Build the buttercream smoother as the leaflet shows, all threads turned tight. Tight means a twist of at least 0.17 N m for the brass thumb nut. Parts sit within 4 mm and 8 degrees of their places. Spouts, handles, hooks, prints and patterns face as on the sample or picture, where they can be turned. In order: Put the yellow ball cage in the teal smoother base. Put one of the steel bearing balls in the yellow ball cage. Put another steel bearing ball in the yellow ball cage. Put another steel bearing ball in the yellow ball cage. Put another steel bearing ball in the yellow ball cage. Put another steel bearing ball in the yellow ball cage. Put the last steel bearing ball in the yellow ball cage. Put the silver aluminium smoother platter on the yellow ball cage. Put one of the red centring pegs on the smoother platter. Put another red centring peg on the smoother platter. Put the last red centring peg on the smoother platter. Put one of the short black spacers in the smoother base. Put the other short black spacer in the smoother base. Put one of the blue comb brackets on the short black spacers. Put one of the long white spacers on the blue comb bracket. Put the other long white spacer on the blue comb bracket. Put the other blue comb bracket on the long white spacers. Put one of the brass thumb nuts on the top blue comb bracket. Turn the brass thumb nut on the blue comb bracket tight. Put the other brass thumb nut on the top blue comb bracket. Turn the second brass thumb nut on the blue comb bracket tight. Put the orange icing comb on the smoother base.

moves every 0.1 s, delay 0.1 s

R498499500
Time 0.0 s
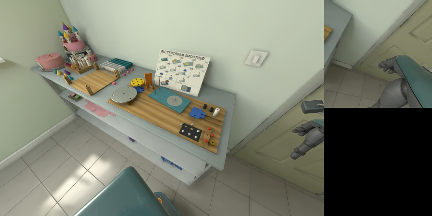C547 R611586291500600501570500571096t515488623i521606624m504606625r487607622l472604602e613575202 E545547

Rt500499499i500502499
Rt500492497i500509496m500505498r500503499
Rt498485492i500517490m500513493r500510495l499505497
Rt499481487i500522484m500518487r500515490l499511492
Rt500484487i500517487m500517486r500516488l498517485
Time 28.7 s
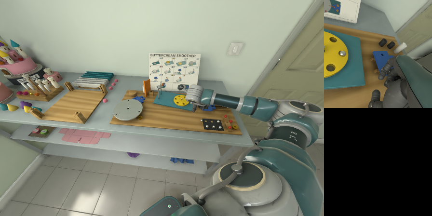C546 R557628365501600503576497565013t517528606i518567608m506544574r490541565l478539559e602567301 E471546

R514512461
R508514477
R503512490500501500500
hold
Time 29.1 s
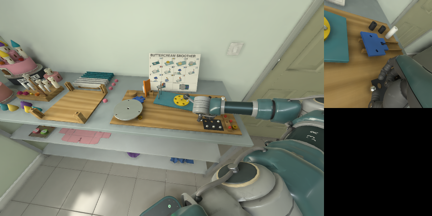C546 R562633352501600503578497563013t517527606i517567608m506544574r490541566l478539559e608556294 E471546

hold
hold
R499504499
R499509499
R499512499
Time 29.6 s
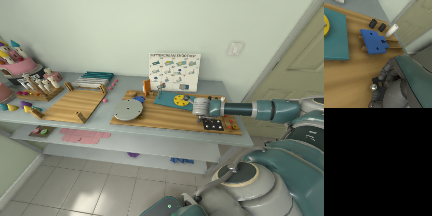C546 R562634352501600503578497562013t517527606i517567608m506544574r490541566l478539559e608557294 E471546

R500511500
R500507499
hold
R499501498499500500500
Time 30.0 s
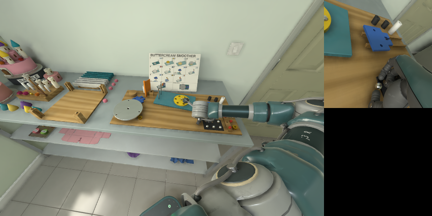C546 R562638352501600503578497562013t517527606i517566607m506544574r490541566l478539559e607559295 E471546

hold
hold
Rt500505500i500496501
hold
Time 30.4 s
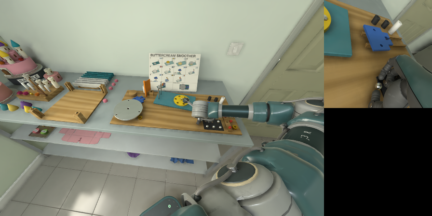C546 R562638352502600502578498562013t517527606i517566607m506544574r490541566l478539559e607559295 E471546

Ri500496501
Ri500496501
Rt500501500i500496501
Rt500502500i500495500
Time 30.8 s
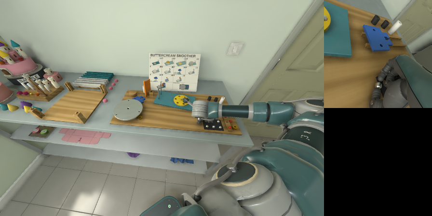C546 R562638352502600502578497562006t517532606i518562607m506544574r490541566l478539559e607559295 E471546

Rt500503500i500495500
Rt500498500i500499500
Rt500501499i500498499m500500499r500500499
Rt501503498i501497498m500500497r500500497l501501498
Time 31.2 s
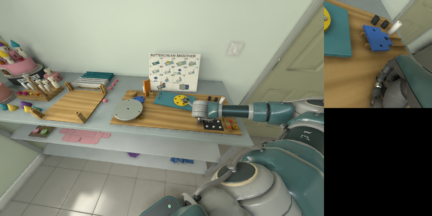C546 R562638352502600502578497562004t517533607i518559608m506544574r490541566l478539559e607559295 E471546

R498498498
R498491499m500500497r500500497l501501497
R495484505500497500500t500503499m500500497r500500497
R489478515500491500500m500500497l500500498
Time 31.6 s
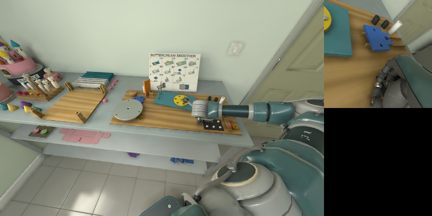C546 R562637352501600502578498562003t518534606i519559607m506544571r490541563l479540557e607559295 E471546

R482479524500486500500m500500497r500500497l500500498
R477485531500483500500i500497500m500500497l500500498
R474491533501482500500
R474494535501481500500i500496499m500501498r500501498l500501498
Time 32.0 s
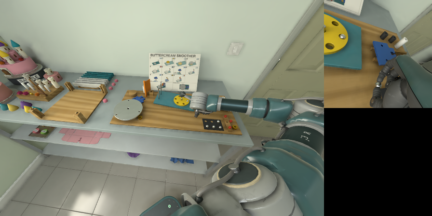C546 R556630361501600502567498574003t518534606i519559607m506544567r490541560l479540554e606561297 E471546

R474494534501481500500
R474494534500481500500e487516514
R475497533501481500500t501504498i501496498r500501499e486514514
R477502531501483501500e486514513
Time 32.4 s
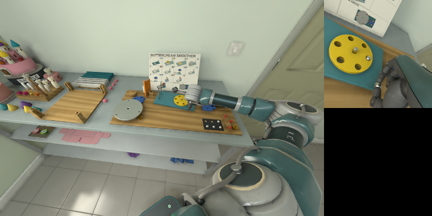C546 R545628375501600502545498589003t518534606i518559608m506545565r490541558l478541552e601569302 E471546

R482508523501487501500e488513510
R489510513500492500500
R495510504501496500500
hold
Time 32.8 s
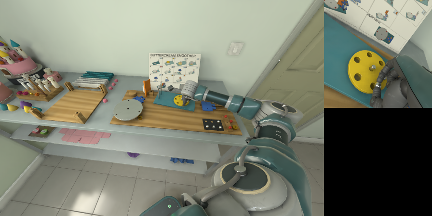C546 R538631385500600502527498596003t518534606i519558608m506545565r490542557l478541552e596575307 E471546

hold
hold
hold
R500502499
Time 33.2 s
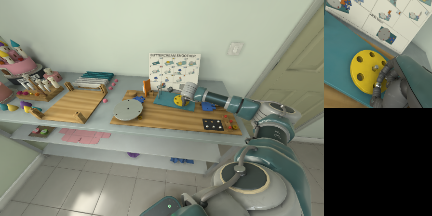C546 R538632385500600503527497596003t518534606i519558608m506545565r490542557l478541552e596575307 E471546

R501505499
hold
hold
R499499499500500500500
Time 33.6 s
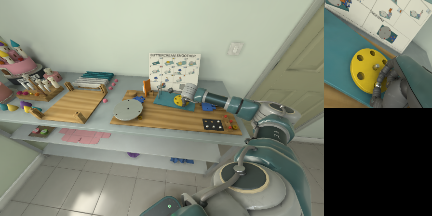C546 R538633386500600503527497596003t518534606i519558608m506545565r490542557l478541552e596575307 E471546

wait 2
Rt500502500i500498499
Rt499500500i500499500
Rt500499500i500501500
Rt500498500i500502500
